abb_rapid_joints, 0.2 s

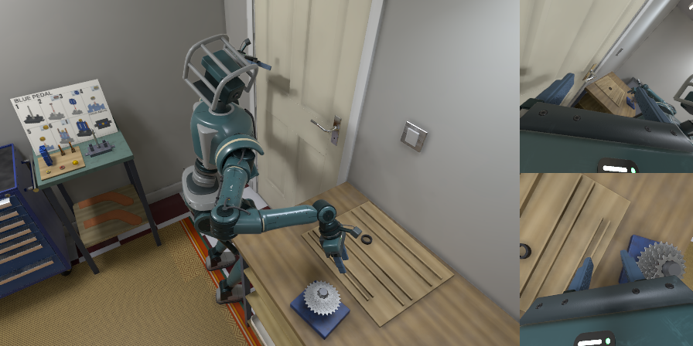R joints 78 116 -81 114 -110 70 38, 293 -624 123, 28 -38 -88, -58 -80 16, 50. L joints 21 49 56 129 -59 89 23, 286 310 409, 60 -80 -7, -71 -57 42, 110. Torso joints 323. Base. Camera -132 -1156 1063, 20 73 -66, 96 -27 -1
T_ROB_R: MoveAbsJ [77.9,115.8,-81.2,114.1,-109.7,69.5,37.7], vmax, fine, tool0;
T_ROB_R: g_MoveTo 50.1;
T_ROB_L: MoveAbsJ [21.4,49.1,55.7,129.0,-58.6,88.7,23.1], vmax, fine, tool0;
T_ROB_L: g_MoveTo 110.0;
Set_torso [322.9];
Set_base [0.0,0.0,0.0];

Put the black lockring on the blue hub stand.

T_ROB_R: MoveAbsJ [76.7,111.2,-79.9,112.0,-106.6,70.4,30.3], vmax, fine, tool0;
Set_base [-0.1,0.0,0.0];
